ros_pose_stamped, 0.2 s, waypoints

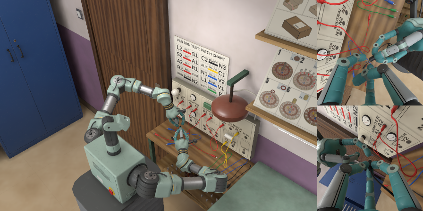R 533 59 195, 65 74 18, 12 13 -98, 6, tips 0 -11 145, 9 6 146, -9 5 146. L 548 80 217, 21 -33 -92, -68 -72 10, 29, tips 0 -28 102, 17 -10 147, -17 -9 146. Base. Camera -456 -954 1551, 49 60 -63, 73 -68 -7
right_pose: {position: {x: 0.5334, y: 0.0590, z: 0.1954}, orientation: {x: -0.599, y: 0.227, z: -0.271, w: 0.718}}
right_gripper: {position: 0.0058}
right_thumb: {thumb_x: 0.0000, thumb_y: -0.0110, thumb_z: 0.1454}
right_index: {index_x: 0.0091, index_y: 0.0059, index_z: 0.1458}
right_middle: {middle_x: -0.0094, middle_y: 0.0053, middle_z: 0.1457}
left_pose: {position: {x: 0.5481, y: 0.0802, z: 0.2169}, orientation: {x: 0.915, y: -0.352, z: 0.160, w: 0.118}}
left_gripper: {position: 0.0286}
left_thumb: {thumb_x: 0.0000, thumb_y: -0.0283, thumb_z: 0.1024}
left_index: {index_x: 0.0167, index_y: -0.0096, index_z: 0.1467}
left_middle: {middle_x: -0.0170, middle_y: -0.0092, middle_z: 0.1464}
base: {forward: 0.0000, left: 0.0000, turn_left: 0.000}

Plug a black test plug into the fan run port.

right_pose: {position: {x: 0.5294, y: 0.0364, z: 0.2153}, orientation: {x: -0.588, y: 0.224, z: -0.278, w: 0.726}}
right_gripper: {position: 0.0164}
right_thumb: {thumb_x: 0.0000, thumb_y: 0.0095, thumb_z: 0.1325}
right_index: {index_x: -0.0177, index_y: -0.0100, index_z: 0.1246}
right_middle: {middle_x: 0.0168, middle_y: -0.0103, middle_z: 0.1245}
left_pose: {position: {x: 0.5532, y: 0.0914, z: 0.2344}, orientation: {x: 0.927, y: -0.324, z: 0.151, w: 0.110}}
left_gripper: {position: 0.0287}
left_thumb: {thumb_x: 0.0000, thumb_y: -0.0283, thumb_z: 0.1023}
left_index: {index_x: 0.0165, index_y: -0.0096, index_z: 0.1468}
left_middle: {middle_x: -0.0169, middle_y: -0.0093, middle_z: 0.1464}
base: {forward: 0.0001, left: 0.0000, turn_left: 0.000}
